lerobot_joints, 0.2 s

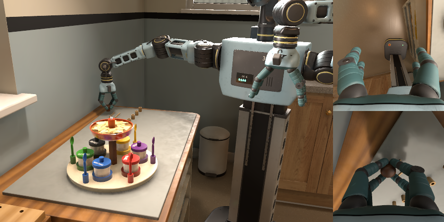R joints 79 112 -107 59 -72 69 -23, 130 -756 58, 0 0 -100, -83 56 0, 1, tips 20 -7 129, 19 10 130, -19 11 130, -19 -12 130. L joints 143 37 -119 105 -50 87 -34, 411 139 335, 0 0 -100, 0 -100 0, 112, tips 19 66 131, 19 -66 131, -19 -66 131, -19 66 131. Torso joints 664. Base. Camera 1254 290 561, -81 -49 -33, -52 85 2
{"right_j1.pos": 79.4, "right_j2.pos": 111.9, "right_j3.pos": -107.0, "right_j4.pos": 59.3, "right_j5.pos": -72.1, "right_j6.pos": 69.4, "right_j7.pos": -22.7, "right_grip.pos": 1, "right_thumb_x.pos": 20.0, "right_thumb_y.pos": -7.2, "right_thumb_z.pos": 128.9, "right_index_x.pos": 18.6, "right_index_y.pos": 10.3, "right_index_z.pos": 129.7, "right_middle_x.pos": -18.6, "right_middle_y.pos": 11.2, "right_middle_z.pos": 129.8, "right_ring_x.pos": -18.6, "right_ring_y.pos": -11.8, "right_ring_z.pos": 130.2, "left_j1.pos": 143.0, "left_j2.pos": 37.0, "left_j3.pos": -119.4, "left_j4.pos": 105.0, "left_j5.pos": -49.5, "left_j6.pos": 87.4, "left_j7.pos": -34.0, "left_grip.pos": 100, "left_thumb_x.pos": 18.6, "left_thumb_y.pos": 66.1, "left_thumb_z.pos": 131.0, "left_index_x.pos": 18.6, "left_index_y.pos": -66.1, "left_index_z.pos": 131.0, "left_middle_x.pos": -18.6, "left_middle_y.pos": -66.1, "left_middle_z.pos": 131.0, "left_ring_x.pos": -18.6, "left_ring_y.pos": 66.1, "left_ring_z.pos": 131.0, "t1.pos": 664.5, "forward.pos": 0.0, "left.pos": 0.0, "turn_left.pos": 0.0}

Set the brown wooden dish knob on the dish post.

{"right_j1.pos": 77.4, "right_j2.pos": 118.6, "right_j3.pos": -99.2, "right_j4.pos": 75.5, "right_j5.pos": -78.7, "right_j6.pos": 72.3, "right_j7.pos": -23.6, "right_grip.pos": 0, "right_thumb_x.pos": 18.6, "right_thumb_y.pos": 2.1, "right_thumb_z.pos": 124.4, "right_index_x.pos": 18.6, "right_index_y.pos": -8.0, "right_index_z.pos": 120.4, "right_middle_x.pos": -18.6, "right_middle_y.pos": -7.6, "right_middle_z.pos": 120.3, "right_ring_x.pos": -18.6, "right_ring_y.pos": 8.0, "right_ring_z.pos": 120.3, "left_j1.pos": 143.0, "left_j2.pos": 37.0, "left_j3.pos": -119.4, "left_j4.pos": 105.0, "left_j5.pos": -49.5, "left_j6.pos": 87.4, "left_j7.pos": -34.0, "left_grip.pos": 100, "left_thumb_x.pos": 18.6, "left_thumb_y.pos": 66.1, "left_thumb_z.pos": 131.0, "left_index_x.pos": 18.6, "left_index_y.pos": -66.1, "left_index_z.pos": 131.0, "left_middle_x.pos": -18.6, "left_middle_y.pos": -66.1, "left_middle_z.pos": 131.0, "left_ring_x.pos": -18.6, "left_ring_y.pos": 66.1, "left_ring_z.pos": 131.0, "t1.pos": 664.5, "forward.pos": 0.2, "left.pos": 0.2, "turn_left.pos": 0.0}
